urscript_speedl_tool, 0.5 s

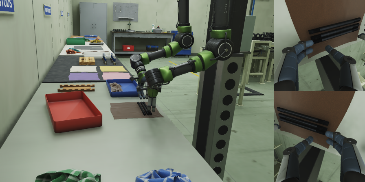R 63 446 1386, 12 95 -29, -45 31 84, 33, tips 0 -25 146, 12 24 147, -12 26 147. L 96 447 1218, 0 95 32, 9 -32 94, 32, tips 0 25 145, 12 -24 147, -12 -25 147. Base. Camera 1316, 1 29 96, 100 -4 0

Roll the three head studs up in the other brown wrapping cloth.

speedl(in_tool([-0.019, 0.004, -0.002, -0.14, -0.05, -0.48]), a=5) # right
rq_move(211) # right
set_thumb([0.000, 0.012, -0.004]) # right
set_index([0.000, -0.007, -0.003]) # right
set_middle([0.000, -0.006, -0.002]) # right
speedl(in_tool([-0.017, -0.001, -0.001, 0.15, -0.05, 0.47]), a=5) # left
rq_move(208) # left
set_thumb([0.000, -0.011, -0.003]) # left
set_index([0.000, 0.009, -0.003]) # left
set_middle([0.000, 0.009, -0.003]) # left
set_base([0.000, 0.000, 0.000])
